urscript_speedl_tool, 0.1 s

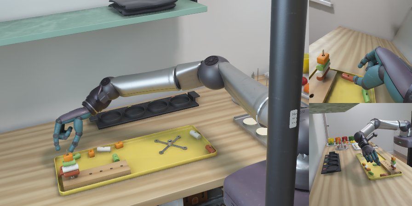R -335 596 1040, -23 86 -46, -93 -33 -15, 13, tips 15 27 125, 16 67 126, 7 44 74, -10 41 66, -21 39 59. Base. Camera 1498, -4 41 91, 100 9 0

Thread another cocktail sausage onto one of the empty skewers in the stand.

speedl(in_tool([-0.005, 0.005, 0.029, -0.05, 0.01, 0.01]), a=5)
rq_move(220)
set_thumb([0.000, 0.000, 0.000])
set_index([0.000, 0.000, 0.000])
set_middle([0.000, 0.000, 0.000])
set_ring([0.000, 0.000, 0.000])
set_little([0.000, 0.000, 0.000])
set_base([0.000, 0.000, 0.00])
